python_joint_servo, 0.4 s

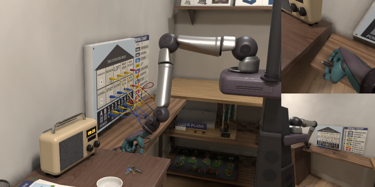R joints -6 88 28 92 9 -37 -8, 501 304 -1, -3 39 -92, 100 8 0, 12, tips 17 28 106, 17 66 108, 6 44 74, -10 40 66, -21 39 60. Torso joints 865. Base. Camera 32 1565 624, 31 -92 -24, -95 -32 1
arm.servo_j([-0.107, 1.528, 0.484, 1.599, 0.152, -0.651, -0.135])
arm.gripper.move(0.012)
arm.move_thumb(0.017, 0.028, 0.106)
arm.move_index(0.017, 0.066, 0.108)
arm.move_middle(0.006, 0.044, 0.074)
arm.move_ring(-0.010, 0.040, 0.066)
arm.move_little(-0.021, 0.039, 0.060)
torso.move(0.865)
base.move(0.000, 0.000, 0.000)

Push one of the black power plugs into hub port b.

arm.servo_j([-0.108, 1.537, 0.483, 1.589, 0.147, -0.652, -0.133])
arm.gripper.move(0.011)
arm.move_thumb(0.017, 0.030, 0.106)
arm.move_index(0.017, 0.064, 0.108)
